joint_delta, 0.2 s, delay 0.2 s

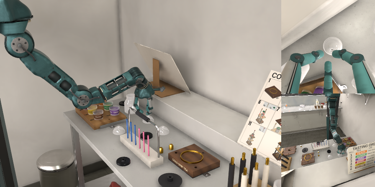R joints -12 33 78 31 -74 143, 597 187 56, 5 13 -99, -61 -78 -13, 24, tips 0 -21 152, 17 10 152, -17 10 153. Torso joints 647. Base. Camera 368 -1299 736, 13 92 -36, 99 -15 -3

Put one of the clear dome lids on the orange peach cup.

R481543446432468512546t500477500i521512500m480512500 B500500500
